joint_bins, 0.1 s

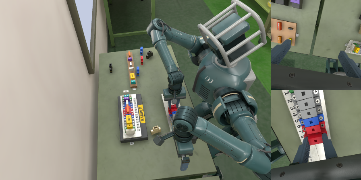R joints 120 8 -105 120 -67 67 13, 269 24 71, -1 0 -100, 100 1 -1, 29. L joints 165 70 -132 101 -61 115 -152, 337 401 279, 0 -1 -100, -1 -100 1, 110. Torso joints 260. Base. Camera 481 772 1028, -1 -68 -73, -99 9 -7

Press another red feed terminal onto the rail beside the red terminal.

127 127 127 129 127 127 129 44 128 128 128 128 128 128 128 255 128 128 128 128
